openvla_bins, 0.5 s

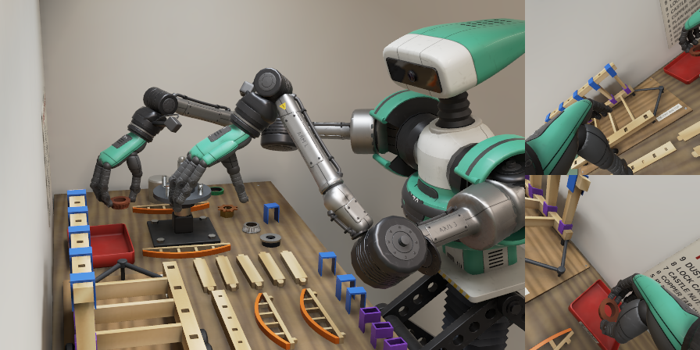R -301 49 1616, -2 95 30, -85 14 -51, 37, tips 15 20 124, 21 72 126, 4 72 125, -12 66 122, -28 68 109. L -90 41 1315, -2 95 31, 97 -6 25, 96, tips 15 12 123, 21 -106 124, 4 -106 125, -13 -107 122, -28 -104 102. Base. Camera 1541, 2 -95 -31

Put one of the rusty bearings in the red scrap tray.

99 177 112 128 186 146 57 128 128 128 128 128 128 128 128 128 128 128 128 128 128 128 128 128 128 128 128 128 255 128 128 128 128 128 128 128 128 128 128 128 128 128 128 128 128 128 128
